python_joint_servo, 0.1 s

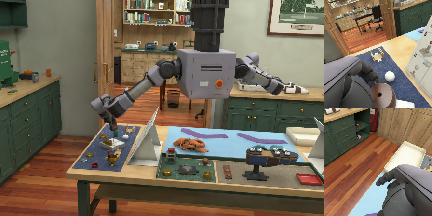R joints 17 64 111 44 -105 117, 480 -572 425, 41 24 -88, -9 -95 -30, 63, tips 15 -7 124, 25 99 126, 5 44 74, -11 40 66, -27 38 59. L joints 0 50 87 82 -61 -24, 446 465 145, -11 -31 -94, -94 33 0, 51, tips 15 -13 125, 23 -79 125, 5 -79 125, -12 -42 56, -28 -39 51. Torso joints 589. Base. Camera -1726 700 906, 93 -25 -27, -25 -97 3
right.servo_j([0.293, 1.125, 1.933, 0.767, -1.832, 2.042])
right.gripper.move(0.063)
right.move_thumb(0.015, -0.007, 0.124)
right.move_index(0.025, 0.099, 0.126)
right.move_middle(0.005, 0.044, 0.074)
right.move_ring(-0.011, 0.040, 0.066)
right.move_little(-0.027, 0.038, 0.059)
left.servo_j([-0.004, 0.871, 1.519, 1.439, -1.056, -0.425])
left.gripper.move(0.051)
left.move_thumb(0.015, -0.013, 0.125)
left.move_index(0.023, -0.079, 0.125)
left.move_middle(0.005, -0.079, 0.125)
left.move_ring(-0.012, -0.042, 0.056)
left.move_little(-0.028, -0.039, 0.051)
torso.move(0.589)
base.move(0.000, 0.000, 0.000)

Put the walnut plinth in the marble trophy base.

right.servo_j([0.293, 1.125, 1.933, 0.768, -1.832, 2.042])
right.move_thumb(0.015, -0.006, 0.124)
right.move_index(0.025, 0.100, 0.126)
right.move_middle(0.005, 0.043, 0.075)
right.move_little(-0.027, 0.037, 0.059)
left.servo_j([0.029, 0.802, 1.431, 1.405, -1.064, -0.502])
left.gripper.move(0.036)
left.move_thumb(0.017, -0.032, 0.122)
left.move_index(0.022, -0.069, 0.124)
left.move_middle(0.005, -0.070, 0.123)
left.move_little(-0.027, -0.039, 0.052)
